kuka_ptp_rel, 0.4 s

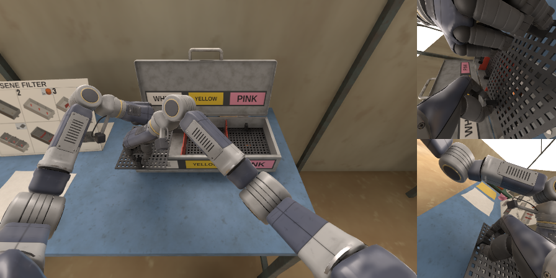R joints -20 61 -30 56 60 -78 -40, 482 219 151, -5 16 -99, 0 99 16, 0, tips 16 36 124, 16 57 126, 6 45 63, -10 43 56, -22 42 51. L joints 37 61 -44 62 79 -76 -97, 658 220 149, 55 -5 -83, 2 100 -4, 0, tips 15 -36 124, 17 -56 126, 6 -46 63, -10 -43 56, -22 -42 51. Torso joints 553. Base. Head 0 45. Camera 116 2 617, 70 0 -71, 0 -100 0

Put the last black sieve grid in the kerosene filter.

R: PTP_REL {A1 0.38, A2 7.02, A3 2.40, A4 -15.82, A5 3.45, A6 0.72, A7 -11.01}
L: PTP_REL {A1 -10.44, A2 7.79, A3 1.98, A4 -19.28, A5 2.22, A6 4.00, A7 -6.83}
L: GRIP(0.0)
